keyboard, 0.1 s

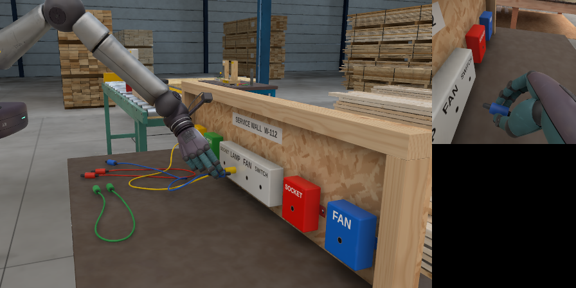R 2 309 984, 51 86 6, 16 -2 -99, 13, tips 16 33 124, 24 60 125, 7 61 125, -10 43 56, -22 41 51. Base. Camera 412, 0 23 97, 100 0 0

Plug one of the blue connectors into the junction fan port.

> d8 f4 w2 i1 q3 x13
